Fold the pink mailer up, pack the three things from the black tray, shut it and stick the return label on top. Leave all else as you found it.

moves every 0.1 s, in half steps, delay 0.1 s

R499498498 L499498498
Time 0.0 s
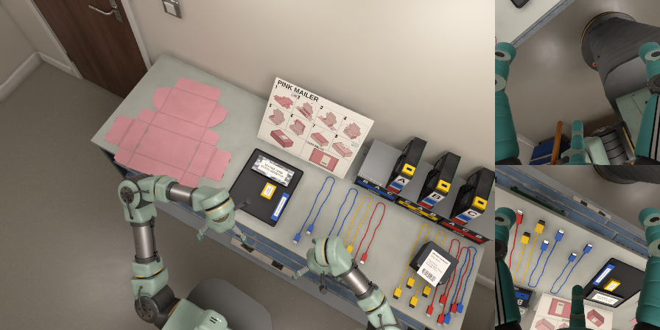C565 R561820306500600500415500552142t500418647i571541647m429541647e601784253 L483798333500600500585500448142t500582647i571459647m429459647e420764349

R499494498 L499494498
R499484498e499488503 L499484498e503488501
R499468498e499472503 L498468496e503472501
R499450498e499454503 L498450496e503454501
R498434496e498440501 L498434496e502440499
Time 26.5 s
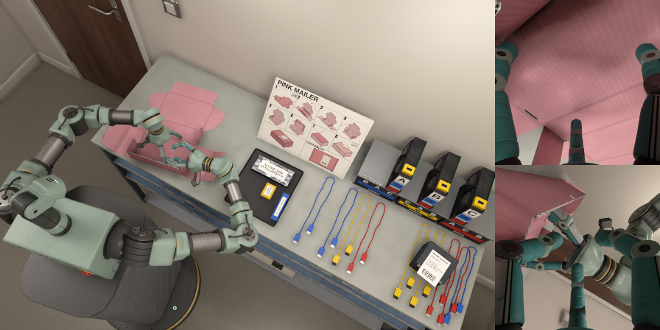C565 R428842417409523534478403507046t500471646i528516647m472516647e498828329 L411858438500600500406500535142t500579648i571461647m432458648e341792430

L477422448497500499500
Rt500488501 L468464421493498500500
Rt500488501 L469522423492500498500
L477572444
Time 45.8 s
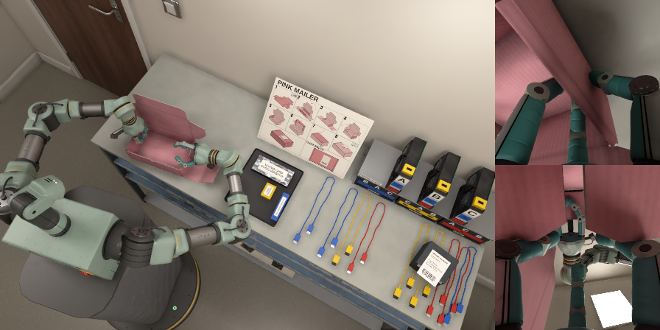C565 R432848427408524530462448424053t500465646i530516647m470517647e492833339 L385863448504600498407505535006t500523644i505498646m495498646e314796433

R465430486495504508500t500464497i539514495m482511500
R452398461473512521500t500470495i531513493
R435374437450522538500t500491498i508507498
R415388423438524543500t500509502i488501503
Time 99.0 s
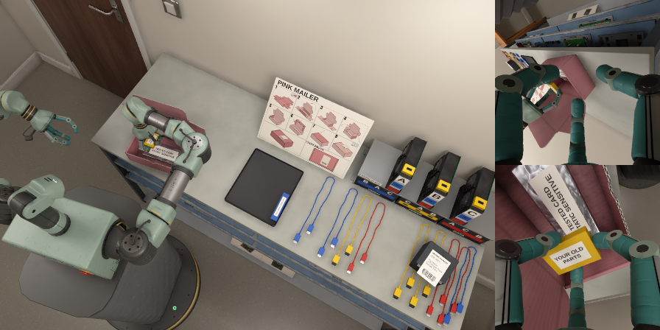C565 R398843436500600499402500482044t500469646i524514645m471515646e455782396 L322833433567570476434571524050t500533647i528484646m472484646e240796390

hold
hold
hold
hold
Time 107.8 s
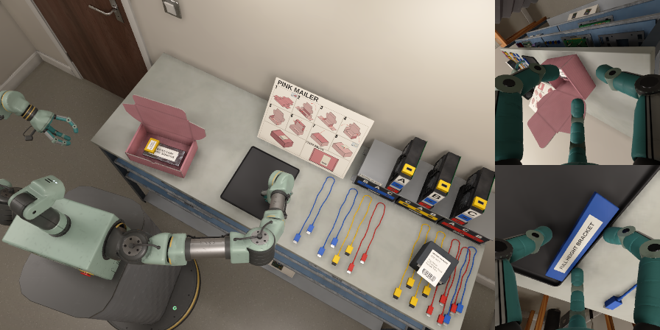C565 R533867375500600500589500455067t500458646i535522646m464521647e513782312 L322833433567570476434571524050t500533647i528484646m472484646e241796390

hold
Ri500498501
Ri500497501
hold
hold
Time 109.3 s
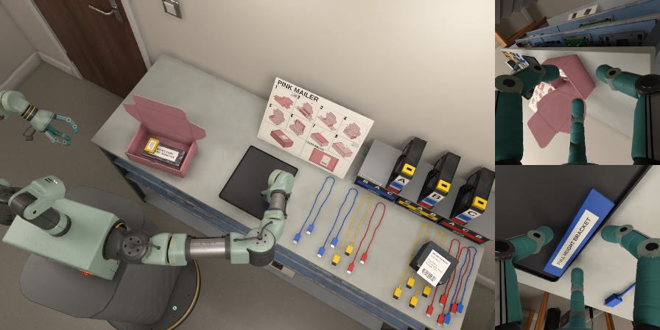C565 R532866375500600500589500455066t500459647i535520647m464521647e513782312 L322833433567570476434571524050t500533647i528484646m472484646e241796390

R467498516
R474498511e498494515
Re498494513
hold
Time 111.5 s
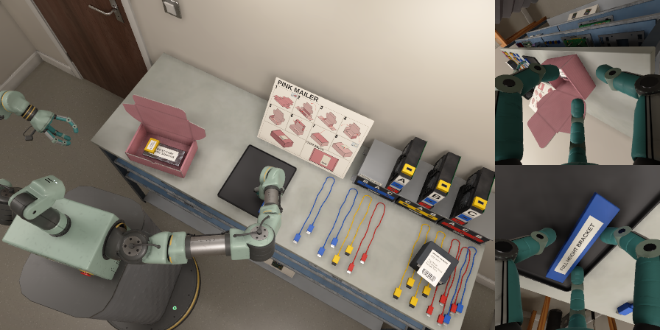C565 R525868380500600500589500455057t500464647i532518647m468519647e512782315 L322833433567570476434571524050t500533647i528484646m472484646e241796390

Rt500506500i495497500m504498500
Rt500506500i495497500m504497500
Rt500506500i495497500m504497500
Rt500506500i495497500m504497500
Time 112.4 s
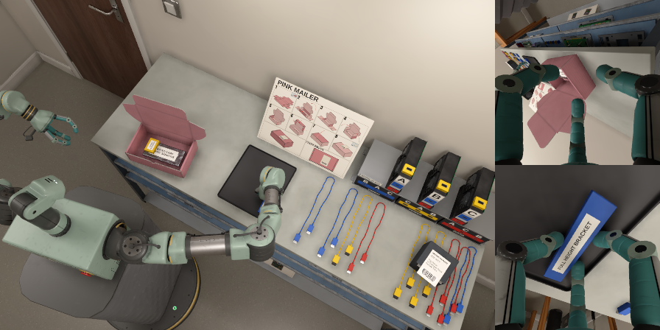C565 R525868379500600500589500455040t500473647i525515646m477514647e512782315 L322833433567570476434571524050t500533647i528484646m472484646e241796390

Rm506496499
Ri499499500m502498499
Rt500507498i494496498m506495497
Rt500511496i489493496m510493495
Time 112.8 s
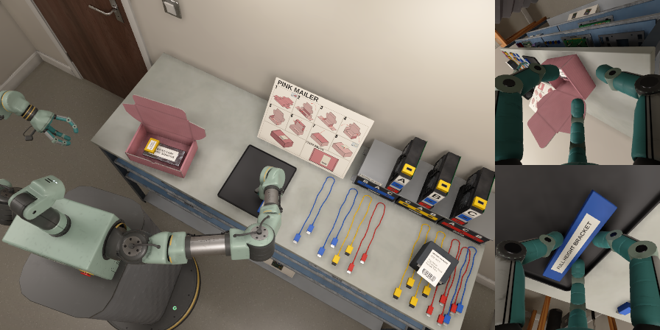C565 R525868380500600500589500455037t500473647i524514646m479513647e512782315 L322833433567570476434571524050t500533647i528484646m472484646e241796390

R499494498t500513495i487492494m513491493
R498478497502502499500t500513495i490492496
R500458496t500514495i494492497m508491496
R498430497t500513495i495494497m507492496
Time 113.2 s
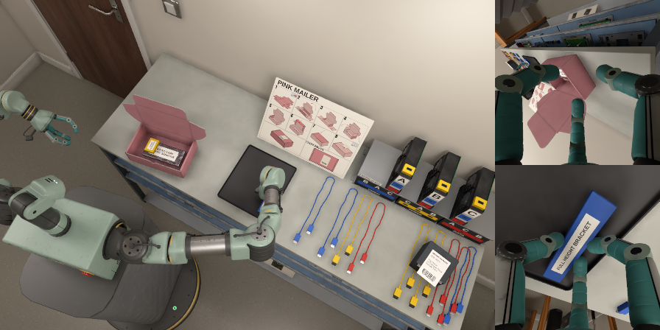C565 R525866379500600500589500455026t500474647i515512644m488512643e513781314 L322833433567570476434571524050t500533647i528484646m472484646e241796390

R493408500500502500500m505492497
R471406511500510500500
R442416524500522500500
R404430543500538500500i498494499m504491497
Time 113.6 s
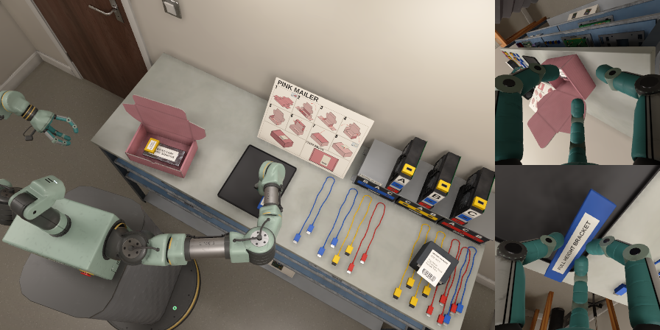C565 R522853381500600501587500451025t500474647i514512643m488512644e512778312 L322833433567570476434571524050t500533647i528484646m472484646e241796390

R370440560500552500500e494468563
R341448573498562501500
R321456580498570501500
R313466578500572500500
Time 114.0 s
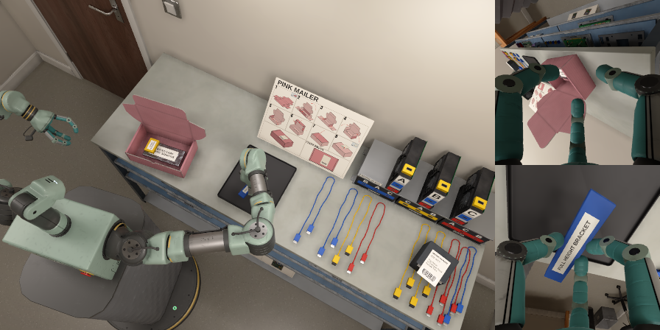C565 R501845391500600500569500428025t500474647i514512643m488512644e511773322 L322833433567570476434571524050t500533647i528484646m472484646e241796390

R313476574500572500500i498493498m503490497
R319486565500570500500
R328492557500566500500
R334496551501564502500
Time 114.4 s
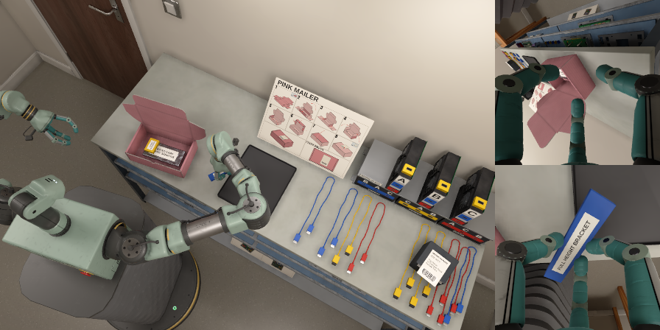C565 R473842402501600500539500408025t500474647i514512643m488512644e507771341 L322833433567570476434571524050t500533647i528484646m472484646e241796390

R337498549501562502500
R339498548501562502500e433508627
R339498548501562502500e419510631
R343498555500562500500e411508626
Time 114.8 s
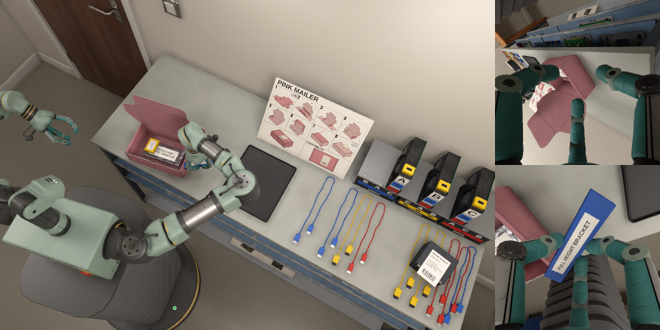C565 R449842410501600500508500400025t500474647i514512643m488512644e497772360 L322833433567570476434571524050t500533647i528484646m472484646e241796390

R349500563500560500500m503489497
R355504578500560500500
R367506585501556502500
R405504566501542502500
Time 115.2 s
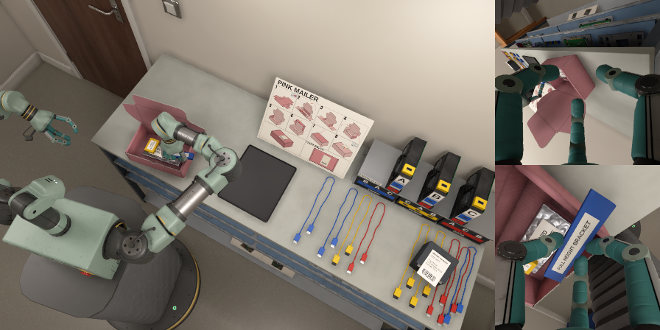C565 R426843421501600499477500403025t500473647i514512643m488512644e481774379 L322833433567570476434571524050t500533647i528484646m472484646e241796390

R444502539
hold
hold
hold
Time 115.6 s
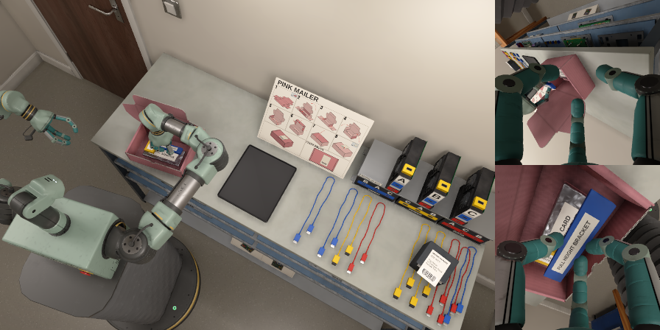C565 R419843427500600499466500406025t500473647i514512643m488512644e475776384 L322833433567570476434571524050t500533647i528484646m472484646e240796390

hold
R502542499
R503584498i499493498m503488496
R505608497500498500500
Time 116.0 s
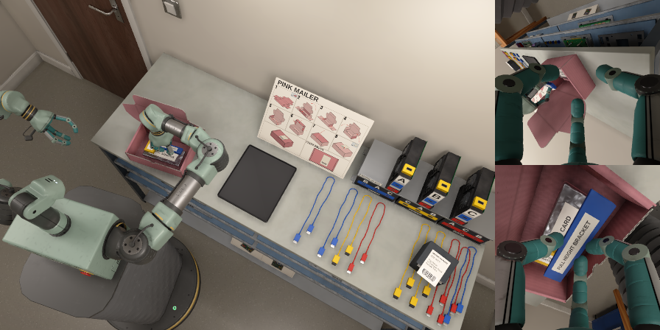C565 R419848427500600500466500406025t500473647i514512643m488512644e475778385 L322833433567570476434571524050t500533647i528484646m472484646e240796390

R505600497
R505574497
R503552498
hold
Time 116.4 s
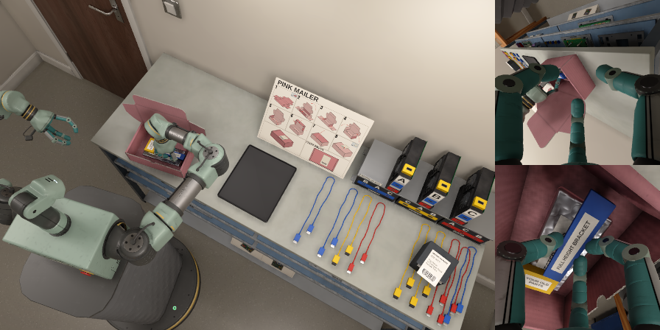C565 R420861427500600499467500406025t500473647i514511643m488511644e474787385 L322833433567570476434571524050t500533647i528484646m472484646e240796390

R501514497i500493499m502489497
hold
hold
Rt500510497i499496499m502492498
Rt500504499i500498500m501497499
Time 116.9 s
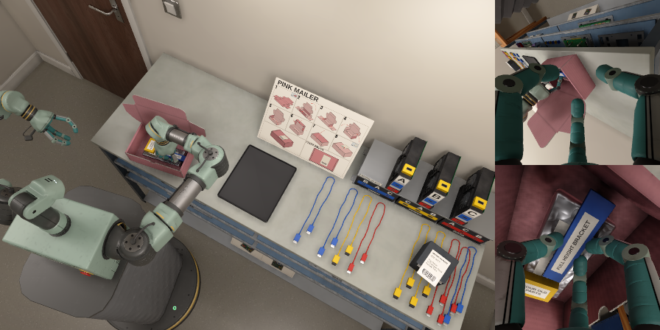C565 R420863427500600500467500406025t500473647i514511643m488511644e474789385 L322833433567570476434571524050t500533647i528484646m472484646e240796390

Rt500499500i501500500m499500500
Rt500498500i502501500m498501500
Rt500497500i503501500m497501500
Rt500496500i505502500m496502500
Rt500489500i514506502m484506502
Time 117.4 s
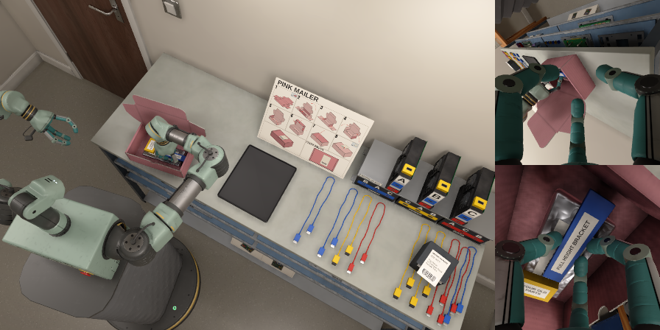C565 R420863427500600500467500406030t500471647i516513644m486513644e474789385 L322833433567570476434571524050t500533647i528484646m472484646e241796390

Rt500488499i514505502m482506502
Rt500489500i511504502m486504502
Rt500493500
R501494497t500500501i503501501
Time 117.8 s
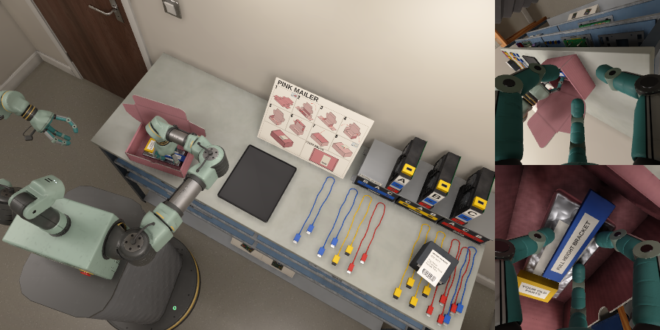C565 R420863427500600500467500406057t500459646i529518646m471518646e474789385 L322833433567570476434571524050t500533647i528484646m472484646e241796390

R501470497t500503500i497498500m503497500
R501440497t500509499i492494498m508494498
R501400497t500512497i486491496m514491496
R504378495499506503500t500502500i504502501m496502501
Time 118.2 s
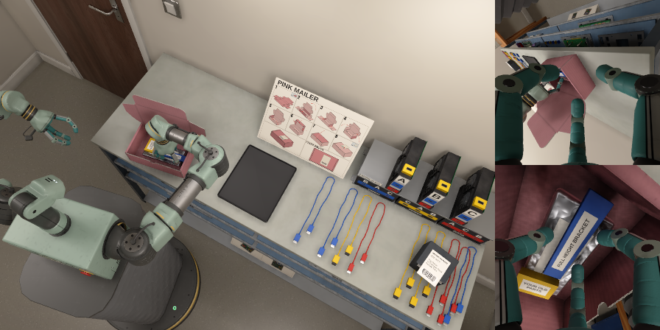C565 R420859427500600500467500406048t500463646i526515645m474515645e475784385 L322833433567570476434571524050t500533647i528484646m472484646e240796390

R517382482495526510500m492505502
R531404467489550523500
R552430447481576538500
R568446435476592548500
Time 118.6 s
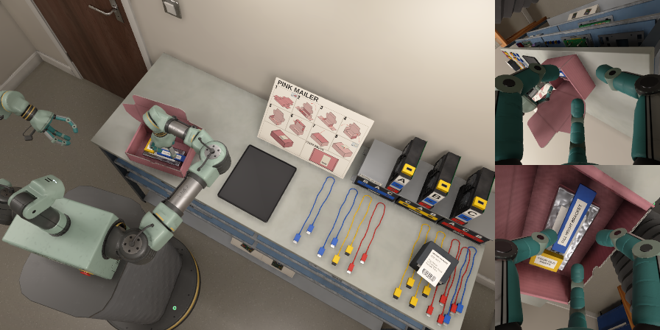C565 R422842424494600497454495411055t500464646i530518647m470517646e482778379 L322833433567570476434572524050t500533647i528484646m472484646e240796390

R579454430473596555500
R582454431473592559500
R585454433474586561500
R588454434475584562500
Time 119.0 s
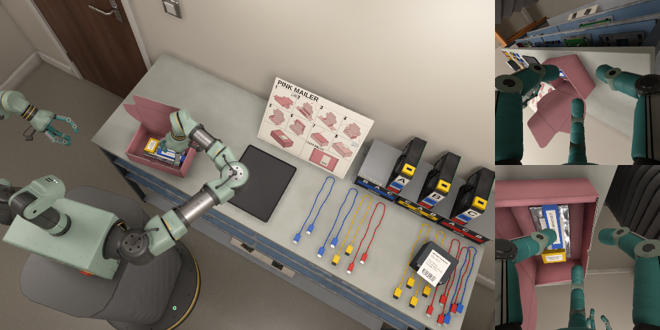C565 R432835414463593495423467445056t500464646i531518647m469518647e499786359 L322833433567570476434571524050t500533647i528484646m472484646e240796390

R593456433475586565500
R597456433473590566500
R604458433472592569500
R604460436473590566500
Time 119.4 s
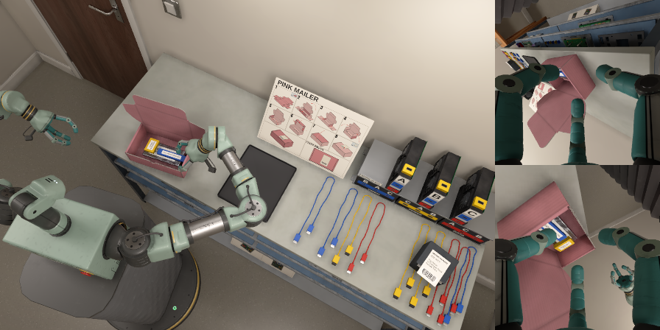C565 R445828405434575507425435488056t500464646i531518647m469518647e510793331 L322833433567570476434571524050t500533647i528484646m472484646e240796390

R580470450481566549500
R548480470488540531500
hold
hold
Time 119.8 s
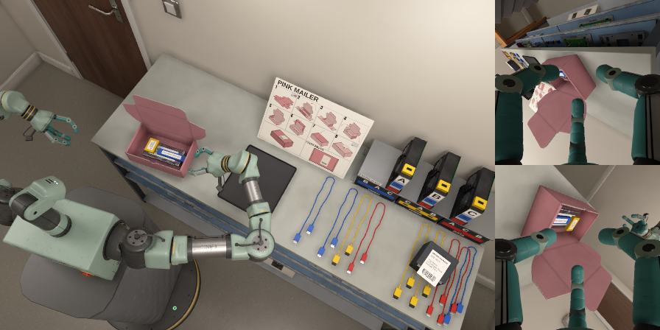C565 R457823398423558526445418518056t500464646i531518647m469518647e512792313 L322833432567570476434571524050t500533647i528484646m472484646e241796390

hold
hold
hold
hold
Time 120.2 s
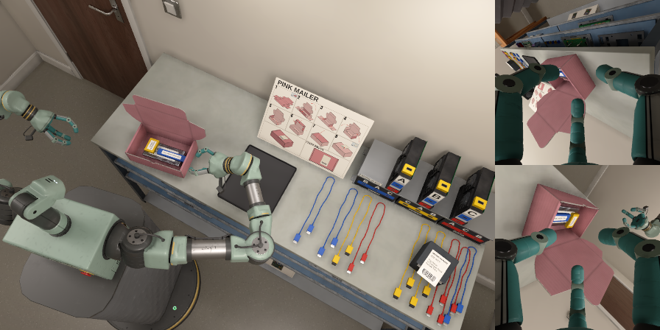C565 R457823399422557526446418519056t500464646i531518647m469518647e512792313 L322833433567570476434571524050t500533647i528484646m472484646e241796390

R498498497
R497498495
hold
hold
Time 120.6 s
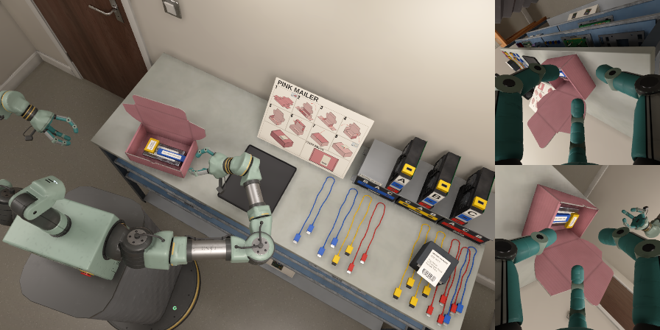C565 R457823398422557526446418519056t500464646i531518647m469518647e512792313 L322833433567570476434571524050t500533647i528484646m472484646e241796390

hold
hold
R508480521470514521500t500501500i498499500m502499500 L521470530462482500500
R517464546439530542500t500505499i493496498m506496498 L542444561425464497500
R523452568415542560500t500501500i498499500m501499500 L567424585393450494500
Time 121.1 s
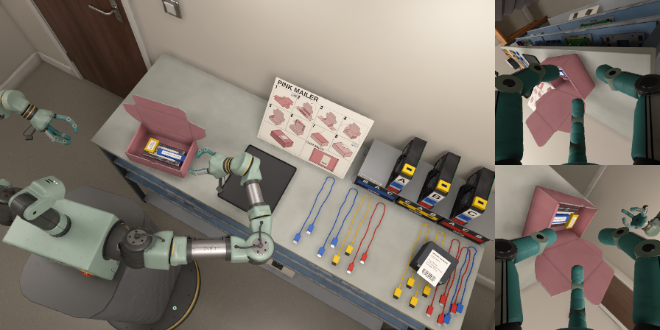C565 R457821400420554525454417531053t500465646i530517646m470517646e512793316 L324830436569566472433574510050t500533647i528484646m472484646e244799395

R526452576406546568500t500505499i494496498m506496498 L580422591383446493500
R523456575409544566500t500500501i501501501m499501501e486514577 L586428586384446492500
R521458567414542563500t500503499i496498499m504498499 L589434575393450494500
R518464564423536555500t500499501i503501501m498502501 L590442566404454494500
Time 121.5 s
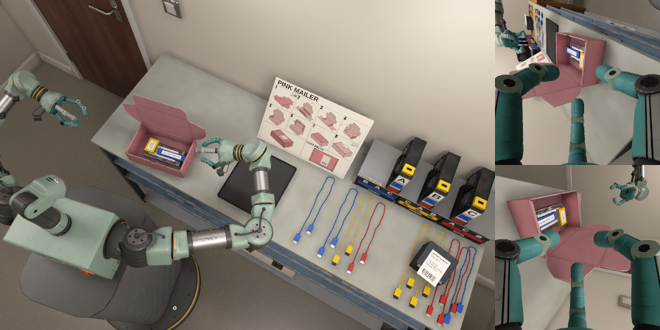C565 R461814412409535523493434575047t500468646i527516646m473515646e510796327 L337819450581542460442563449050t500533647i528484646m472484646e259804409

R516470563433532548500 L593450560414460494500
R514478564443528540500 L597458558429466495500
R512482565453524534500 L599466554441472496500
R510488565464518525500 L602476550456478497500
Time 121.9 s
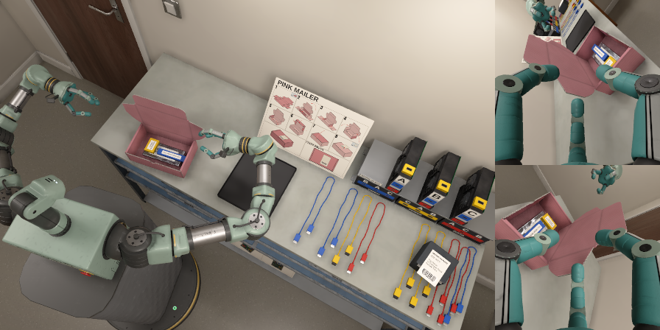C565 R463810422407522528519464591050t500467647i529516646m472517646e508797335 L352811459590523463456536418050t500533647i528484646m472484646e271808417

R504490563476514518500 L604482542468482498500
R493496565486508511500 L605490533480488498500
R475500570 L610498529
R444510577 L614508521
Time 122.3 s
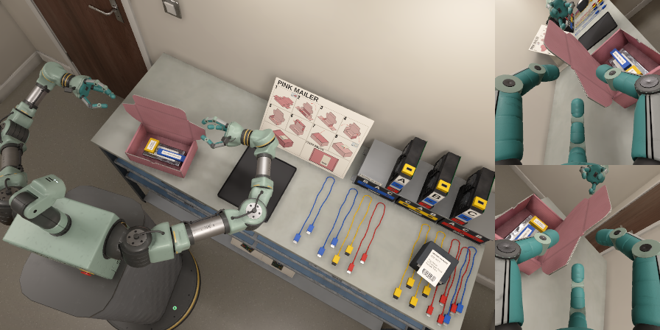C565 R463809432407517531527476593050t500467647i529516646m472517646e505798344 L368809465593517466463524410050t500533647i528484646m472484646e282810422

R422516579 L614516514
R430516562 L587514507
R454508536 L550508502
L520502497
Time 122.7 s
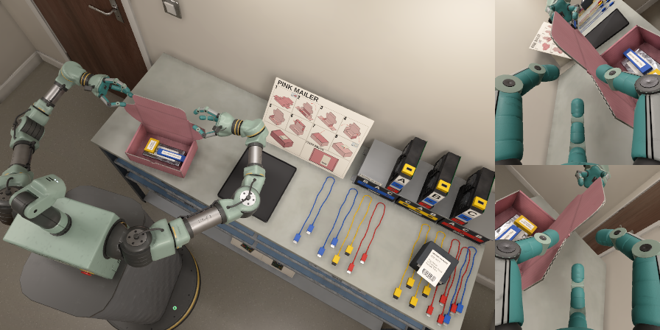C565 R454812443406517531527476593050t500467647i529516646m472517646e500800354 L383812468593517467463524410050t500533647i528484646m472484646e294811426

hold
L501498494500500500500
hold
L499498498
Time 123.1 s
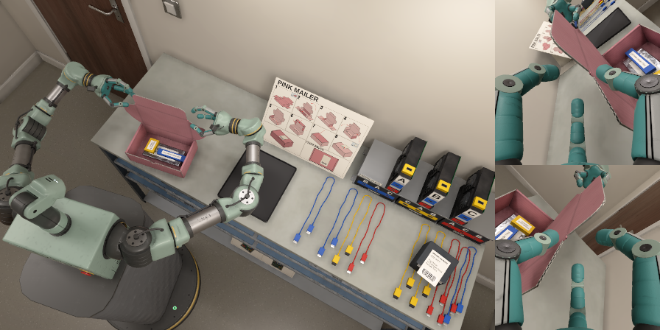C565 R453812443407517531527476593050t500467647i529516646m472517646e499801354 L384812468593517467463524410050t500533647i528484646m472484646e294811426

hold
hold
R496496498
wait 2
R497496499
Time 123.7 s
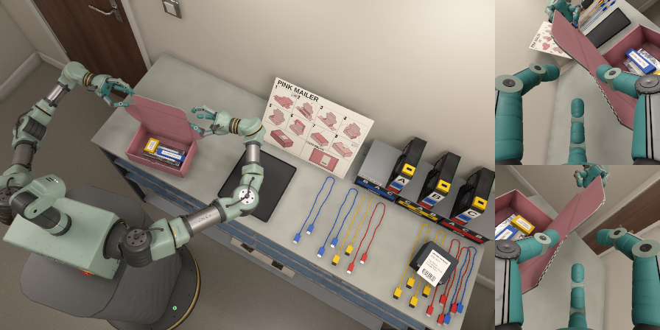C565 R453812444407517531527476593050t500467647i529516646m472517646e499801354 L384812468593517467463524410050t500533647i528484646m472484646e294811426

hold
hold
hold
R476496503 L520496487
R454496510 L541496479
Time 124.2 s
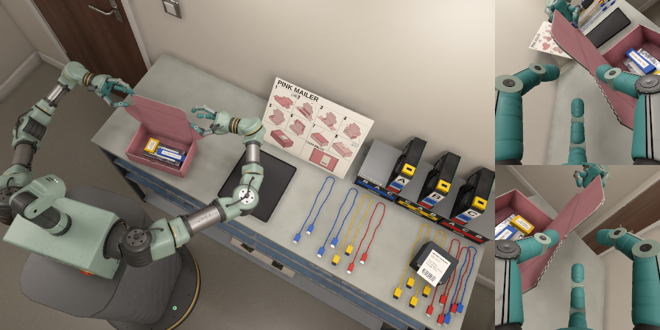C565 R452812444407517531527476593050t500467647i529516646m472517646e499801355 L384812468593517467463524410050t500533647i528484646m472484646e294811426

R434498515 L560496472
R431498517505500497500 L564496470506500499500
R446496508529496489500 L547496473531504490500
R465494496558492480500 L525496475558508480500
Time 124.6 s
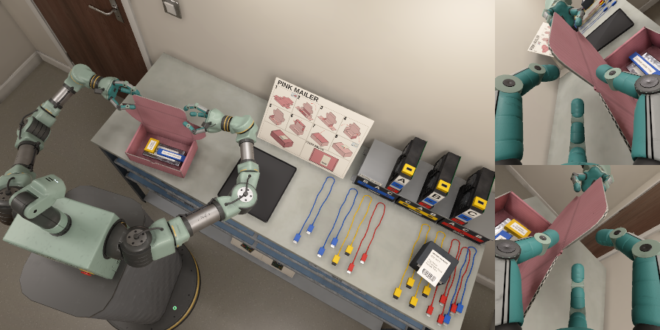C565 R443812447407518531526473593050t500467647i529516646m472517646e498802357 L393812464593518467463527411050t500533647i528484646m472484646e298813426

R481494484577488473500 L504496476579512472500
R487496475585488471500 L493496474585512471500
R488496470581492471500 L490496469581508471500
R487496463576496474500 L487496463576504474500
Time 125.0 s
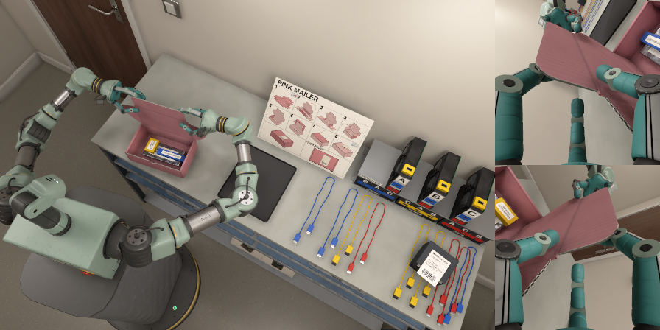C565 R441812444407517533515435575050t500467647i529517646m472517646e499805354 L394812461593518469465565433050t500533647i528484646m472484646e295816424

R484498458570500476500 L485496457570500476500
R483498454565502476500 L482496455566498478500e462540469
R482498452563502477500i500499500 L482498452563498480500e463540467
R483498454562502475500 L482498455563498480500e465540466
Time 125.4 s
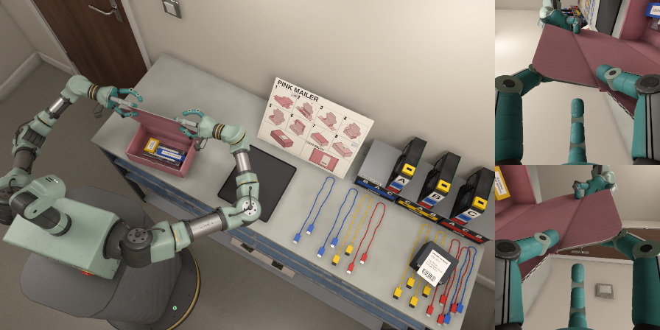C565 R438812438410516540505412547050t500466647i528518647m472517646e502808345 L392812454595516475475588460050t500534647i527483646m472484646e289822420

R486500455562502475500 L483500457564498482500t500499500e465536466
R485504457562504475500i501498500 L484502458564496482500i502501501
R486506459562504475500t500501499i502497500 L485506460567496482500t500498500i503502501
R487510461563504473500 L486510462567496482500i504502501
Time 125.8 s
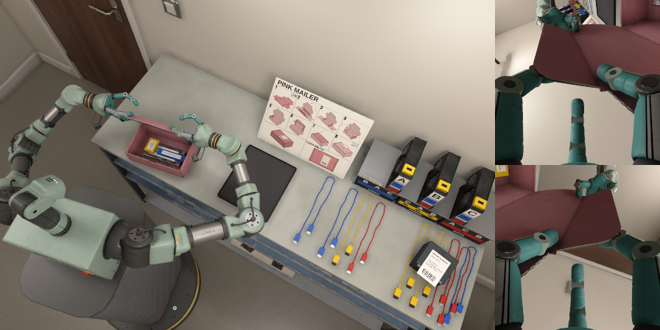C565 R437812432412514546493402516050t500466647i527518646m472517646e504812336 L389812448597514482484598491050t500535647i527482647m472484646e283827414

R488510462563504473500t500502499 L485512465567494482500
R491512466562506471500i503497500 L485514469568494484500t500497499i504503500
R491516470562508471500 L485516472566492485500i504503500
R492518472561508469500 L487516475567492487500i504503500
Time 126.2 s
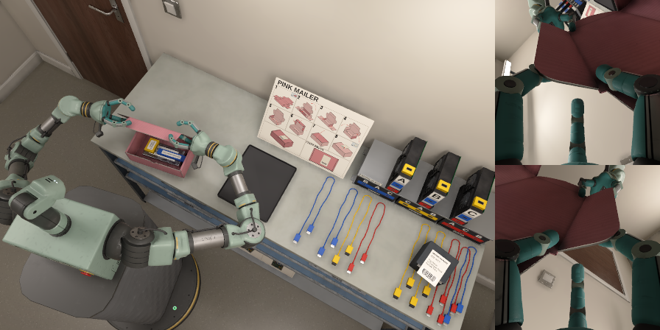C565 R435814427415510552479403485049t500467646i528516646m472517646e504816329 L387814444599511489493596525049t500533647i528483647m472484646e278833408

R492520476561510469500i503498501 L488520477567490487500
R494524478560510468500 L490524480568490488500
R498534485558516469500 L490534487565484488500t500501500
R502538492550520474500i503499500 L492538495556480491500
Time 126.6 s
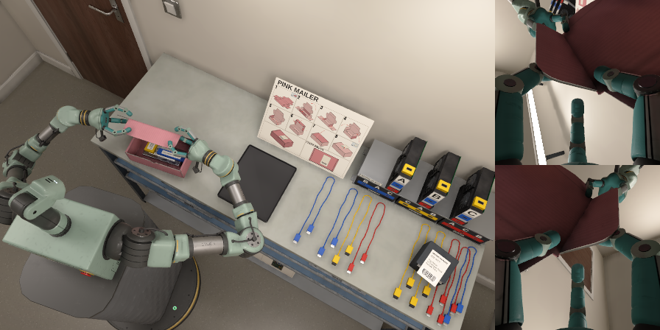C565 R435818424420506559462418458048t500468646i528516647m472517646e503821322 L386818441600507497496582557048t500530646i529484647m472484646e275838401

R507518503513512494500t500499501 L494516506515488498500t500503501
R513486513472502515500t500498501 L494486518470498505500t500503501
R522462520438492533500 L493462530431508510500t500504501
R531454523421488544500i503498500 L489456540411512513500e515446559
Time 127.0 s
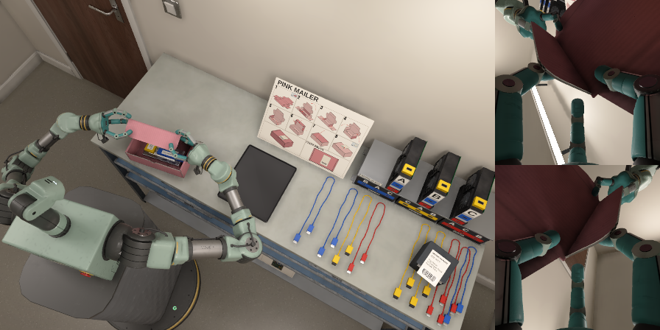C565 R436818425422506562462416461051t500467647i530517647m472517646e503821322 L385818443600507501494584554051t500533647i531483647m472484646e274838401

R545460524411490550500 L479460546399510516500t500501500e514444557
R558464521405492552500i501498500 L466464552393508517500
R580464512419496543500i500498500 L444464558408504515500t500499500i499502499
R597462501437498532500i499499500 L423462562432504512500
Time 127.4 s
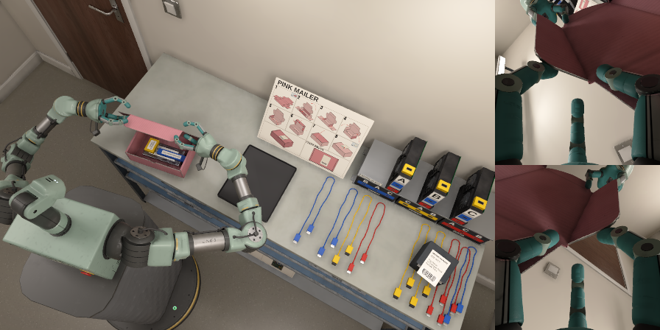C565 R444813429417512554488401504051t500467647i531515647m472517646e506812328 L381813451599513491488599505052t500534647i531485647m472484646e276829409

R608458492467498516500i498500500 L409458559i498501499
R604456490488494500500i498501500 L409456554490506506500i498499500
R578468501501486478500 L436468549513514518500i498498500
R547486518503474456500i499501500 L474488545528526534500
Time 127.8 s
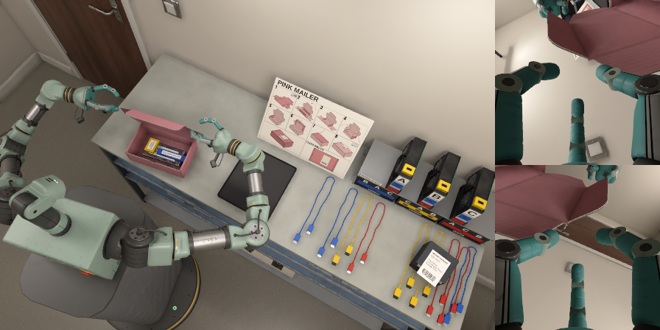C565 R460808428415516550492402518050t500467647i530516647m472517646e508805328 L368808459598516486483598491050t500533647i529484646m472484646e272820412

R515514543498460428500 L513514544544540560500
R499532555494450410500 L535532542551550574500
R493530546494460422500 L532528532545540564500
L516516518528526541500
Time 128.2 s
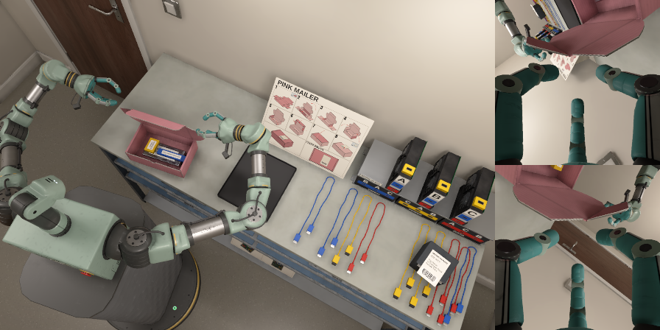C565 R462812435419549531452413512050t500467647i529516647m472517646e504795347 L371812466583550473454587520050t500533647i529483646m472484646e284802425

hold
R497498495499496491500
R497496495
hold
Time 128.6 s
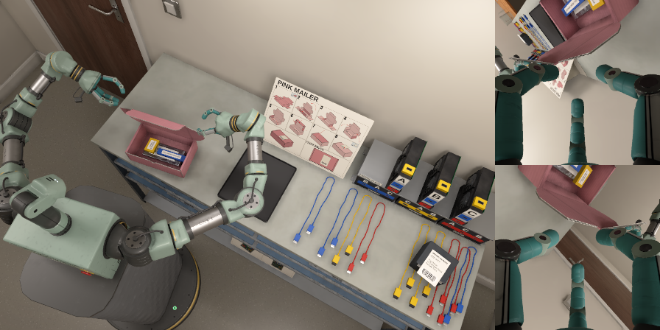C565 R462813435423558527443419511050t500467647i529516647m472517646e503791350 L371813466577558473449581527050t500533647i529483646m472484646e286798427

hold
hold
hold
R469504507501504502500 L528506488500496500500
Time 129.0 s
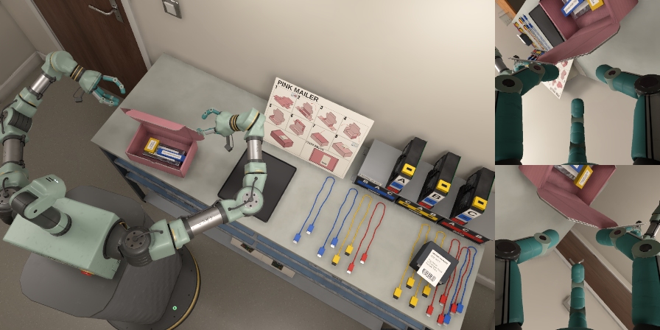C565 R462814436423558526443419511050t500467647i529516647m472517646e503791350 L372814467577558473448581527050t500533647i529483646m472484646e287798427

R446514515501508502500 L552514482499492498500
R436524518499514503500 L562524478497486499500
R447528517499518503500 L551528483496482498500
R468530508500526504500 L530530488498474497500
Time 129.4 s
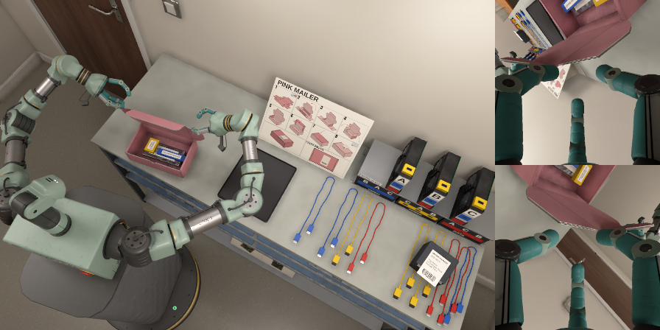C565 R455817439424557530444418514050t500467647i529516647m472517646e502795351 L379817465578558476447582524050t500533647i529483646m472484646e289802427

R481530500500532504500 L513532490498468497500
R491524489494542506500 L499524487493458500500
R496514482486550508500 L489514483485450502500
R497508476479556511500 L487508480477446505500
